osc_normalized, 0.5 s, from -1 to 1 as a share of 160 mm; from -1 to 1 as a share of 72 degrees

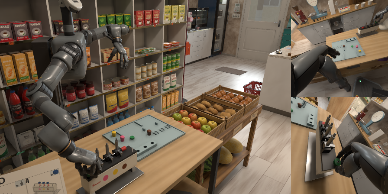R 165 -789 994, 0 0 -100, 100 -5 0, 17, tips 15 32 123, 26 72 126, 6 58 122, -13 42 57. L 320 -37 1220, -36 -11 -92, -69 69 19, 96, tips 17 13 122, 29 -106 123, 6 -107 125, -18 -107 121. Base. Camera 259 -1512 1616, 16 90 -40, 99 -17 0

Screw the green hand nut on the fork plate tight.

[0.015, 0.042, 0.023, 0.000, 0.003, 0.025, 0.58, -0.001, -0.091, 0.031, -0.002, 0.015, 0.007, 0.000, 0.051, 0.025, 0.000, -0.011, 0.058, 0.000, 0.000, 0.000, 0.000, 0.000, 0.000, -1.00, 0.000, 0.000, 0.000, 0.000, 0.000, 0.000, 0.000, 0.000, 0.000, 0.000, 0.000, 0.000, 0.000, 0.000, 0.000]
